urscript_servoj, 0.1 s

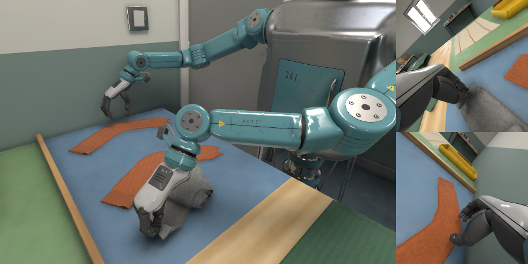R joints 34 59 -19 81 58 -57 6, 553 -504 855, 0 0 -100, 100 -6 0, 44, tips 15 17 124, 21 76 125, 4 76 125. L joints 72 1 -71 53 22 -73 77, 663 39 834, 4 -6 -100, -93 -36 -2, 0, tips 15 -38 126, 20 -52 126, 4 -51 126. Torso joints 279. Base. Camera 775 344 1216, -52 -71 -47, -81 58 2
servoj([0.5996, 1.0367, -0.3392, 1.4068, 1.0119, -1.0025, 0.1044]) # right
rq_move(138) # right
set_thumb([0.015, 0.017, 0.124]) # right
set_index([0.021, 0.076, 0.125]) # right
set_middle([0.004, 0.076, 0.125]) # right
servoj([1.2617, 0.0126, -1.2406, 0.9205, 0.3903, -1.2671, 1.3470]) # left
rq_move(255) # left
set_thumb([0.015, -0.038, 0.126]) # left
set_index([0.020, -0.052, 0.126]) # left
set_middle([0.004, -0.051, 0.126]) # left
set_torso([0.279])
set_base([0.000, 0.000, 0.0000])

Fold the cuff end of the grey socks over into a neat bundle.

servoj([0.5990, 1.0359, -0.3395, 1.4054, 1.0118, -1.0013, 0.1036]) # right
servoj([1.2787, 0.0144, -1.2702, 0.9380, 0.4012, -1.2886, 1.3638]) # left
set_thumb([0.016, -0.056, 0.119]) # left
set_index([0.020, -0.041, 0.122]) # left
set_middle([0.005, -0.045, 0.123]) # left
